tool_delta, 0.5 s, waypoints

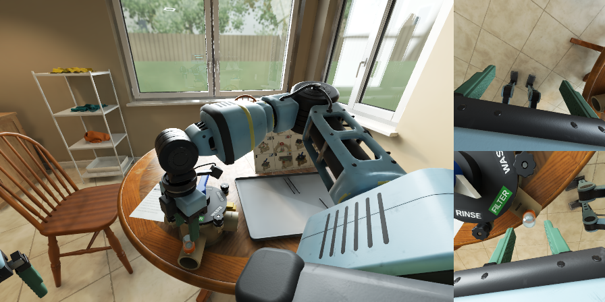R -97 356 293, -1 100 0, 71 0 -70, 50. L -350 341 108, 0 100 0, 56 0 83, 110. Base. Head -56 27. Camera 1269, 0 45 89, 100 0 0

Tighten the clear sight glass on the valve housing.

R499500403500500500500 B500500500 E500499
